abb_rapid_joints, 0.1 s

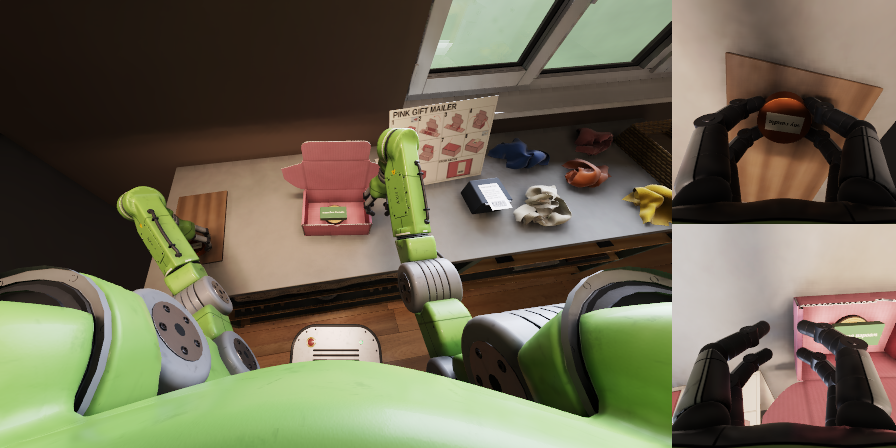R joints -8 -12 78 46 120 148 38, 508 -141 132, 0 0 -100, 1 100 0, 30, tips 19 -23 146, 18 23 146, -18 23 146, -18 -23 146. L joints 40 -9 60 51 46 -129 -63, 414 479 34, 0 0 -100, -36 93 0, 40, tips 19 28 145, 18 -28 146, -18 -27 146, -18 28 146. Torso joints 712. Base. Head 0 60. Camera 100 2 741, 50 0 -87, 0 -100 0
T_ROB_R: MoveAbsJ [-7.6,-11.6,78.1,46.4,119.5,148.2,37.6], vmax, fine, tool0;
T_ROB_R: g_MoveTo 29.6;
T_ROB_R: Set_thumb [18.6,-22.8,146.2];
T_ROB_R: Set_index [18.4,22.8,146.3];
T_ROB_R: Set_middle [-18.4,22.9,146.5];
T_ROB_R: Set_ring [-18.4,-22.5,146.4];
T_ROB_L: MoveAbsJ [40.2,-8.6,60.2,50.8,46.0,-128.6,-63.0], vmax, fine, tool0;
T_ROB_L: g_MoveTo 40.4;
T_ROB_L: Set_thumb [19.3,28.2,145.4];
T_ROB_L: Set_index [18.4,-28.1,145.6];
T_ROB_L: Set_middle [-18.4,-27.2,145.6];
T_ROB_L: Set_ring [-18.4,27.8,145.7];
Set_torso [711.6];
Set_base [0.0,0.0,0.0];
Set_head [0.1,60.1];

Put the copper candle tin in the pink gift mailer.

T_ROB_R: MoveAbsJ [-7.5,-11.7,78.1,46.5,119.6,148.2,37.6], vmax, fine, tool0;
T_ROB_R: g_MoveTo 29.8;
T_ROB_R: Set_thumb [18.6,-23.1,146.1];
T_ROB_R: Set_index [18.4,23.1,146.4];
T_ROB_R: Set_middle [-18.4,23.3,146.6];
T_ROB_R: Set_ring [-18.4,-22.9,146.5];
T_ROB_L: MoveAbsJ [39.2,-10.5,65.9,50.1,49.6,-134.1,-59.2], vmax, fine, tool0;
T_ROB_L: g_MoveTo 25.9;
T_ROB_L: Set_thumb [18.5,5.1,137.3];
T_ROB_L: Set_index [18.4,7.8,130.6];
T_ROB_L: Set_middle [-18.4,7.8,130.6];
T_ROB_L: Set_ring [-18.4,-8.2,130.8];
